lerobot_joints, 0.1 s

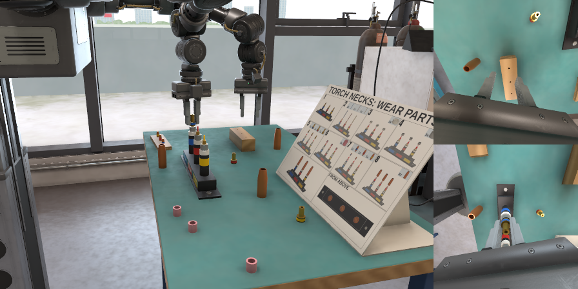R joints 95 -15 -111 89 -68 4 -89, 420 84 142, 1 0 -100, 97 23 1, 18. L joints 93 10 -120 60 -64 17 34, 640 180 132, 1 0 -100, -94 33 -1, 42. Torso joints 832. Base. Camera 239 -972 414, 23 92 -31, 97 -24 1
{"right_j1.pos": 94.6, "right_j2.pos": -14.9, "right_j3.pos": -111.5, "right_j4.pos": 89.4, "right_j5.pos": -67.6, "right_j6.pos": 4.2, "right_j7.pos": -89.0, "right_grip.pos": 17, "left_j1.pos": 92.9, "left_j2.pos": 10.1, "left_j3.pos": -120.3, "left_j4.pos": 60.2, "left_j5.pos": -64.5, "left_j6.pos": 16.6, "left_j7.pos": 33.8, "left_grip.pos": 38, "t1.pos": 831.9, "forward.pos": 0.0, "left.pos": 0.0, "turn_left.pos": 0.0}

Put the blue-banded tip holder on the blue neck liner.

{"right_j1.pos": 92.0, "right_j2.pos": -14.6, "right_j3.pos": -109.0, "right_j4.pos": 88.2, "right_j5.pos": -70.9, "right_j6.pos": 2.3, "right_j7.pos": -61.4, "right_grip.pos": 12, "left_j1.pos": 92.6, "left_j2.pos": 10.1, "left_j3.pos": -120.4, "left_j4.pos": 60.0, "left_j5.pos": -64.3, "left_j6.pos": 16.6, "left_j7.pos": 33.7, "left_grip.pos": 38, "t1.pos": 834.1, "forward.pos": -0.1, "left.pos": 0.0, "turn_left.pos": 0.0}
